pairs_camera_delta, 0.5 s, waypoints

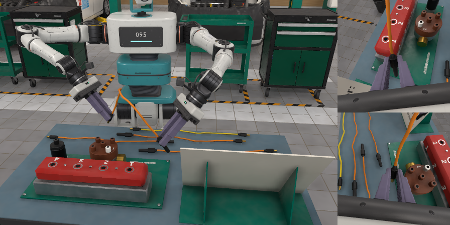R -239 14 1229, 63 77 9, -40 42 -81, 15. L -23 94 1054, -63 77 15, -33 -43 84, 19. Base. Camera 759, -1 -89 -46

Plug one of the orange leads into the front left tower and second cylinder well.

R: position x=+7 y=+19 z=-53 rotation rx=-8.2 ry=+9.2 rz=-15.9 grip=-15 | L: position x=-141 y=+7 z=-38 rotation rx=-9.3 ry=-19.4 rz=+11.4 grip=-19 | base forward=+0 left=+0 turn_left=+0.0
